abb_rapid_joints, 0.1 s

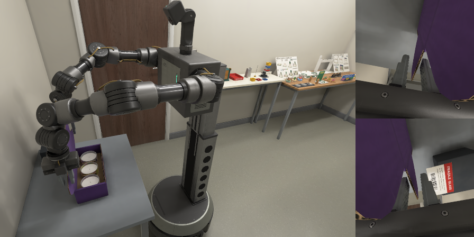R joints 100 0 -128 57 -62 28 -116, 649 -114 999, 0 0 -100, 100 -6 0, 22. L joints 98 11 -125 53 -67 26 -140, 671 236 998, 0 0 -100, -100 7 0, 22. Torso joints 826. Base. Camera 559 874 1608, -42 -75 -51, -89 46 6
T_ROB_R: MoveAbsJ [99.9,0.1,-127.6,57.1,-62.4,27.9,-115.7], vmax, fine, tool0;
T_ROB_R: g_MoveTo 22.1;
T_ROB_L: MoveAbsJ [98.1,11.3,-125.5,52.5,-66.7,26.2,-139.5], vmax, fine, tool0;
T_ROB_L: g_MoveTo 21.7;
Set_torso [825.9];
Set_base [0.0,0.0,0.0];

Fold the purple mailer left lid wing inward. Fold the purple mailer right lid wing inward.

T_ROB_R: MoveAbsJ [99.9,0.0,-127.7,56.7,-62.3,28.1,-115.8], vmax, fine, tool0;
T_ROB_L: MoveAbsJ [98.0,11.1,-125.7,52.1,-66.7,26.4,-139.7], vmax, fine, tool0;
Set_base [-0.1,0.0,0.0];
